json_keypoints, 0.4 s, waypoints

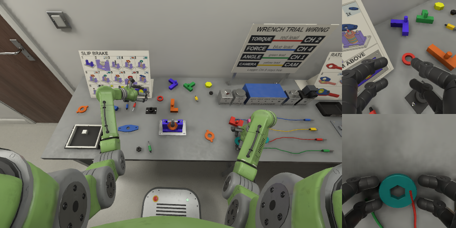R 423 -377 -1, 0 0 -100, 98 -18 0, 50, tips 18 -33 132, 18 33 132, -18 33 132, -18 -33 131. L 665 188 119, 60 -51 -62, -64 -77 0, 33, tips 18 25 147, 18 -25 146, -18 -25 146, -18 25 146. Base. Head 2 57. Camera 102 4 760, 55 2 -84, 4 -100 0
{"right": {"points": [422.3, -377.3, 119.1, 388.0, -370.9, -1.0, 457.3, -383.4, -0.8], "thumb": [18.5, -33.5, 131.8], "index": [18.4, 32.9, 131.7], "middle": [-18.4, 33.2, 131.5], "ring": [-18.4, -32.5, 131.4]}, "left": {"points": [593.2, 248.8, 192.9, 648.3, 167.5, 119.0, 682.6, 208.2, 118.9], "thumb": [18.4, 24.5, 146.6], "index": [18.4, -24.7, 146.5], "middle": [-18.4, -25.0, 146.4], "ring": [-18.4, 25.0, 146.2]}, "base": [0.0, 0.0, 0.000], "head": [0.035, 0.991]}

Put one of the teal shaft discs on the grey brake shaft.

{"right": {"points": [422.0, -377.2, 115.3, 399.9, -373.0, -4.7, 444.0, -381.0, -4.8], "thumb": [18.5, -25.3, 130.2], "index": [18.4, 24.8, 130.6], "middle": [-18.4, 24.4, 130.6], "ring": [-18.4, -24.3, 130.4]}, "left": {"points": [594.3, 247.6, 192.8, 649.2, 166.3, 118.8, 683.6, 207.2, 118.7], "index": [18.4, -24.6, 146.5], "middle": [-18.4, -24.9, 146.3], "ring": [-18.4, 25.6, 146.5]}, "base": [0.4, 0.3, -0.001], "head": [0.027, 0.991]}
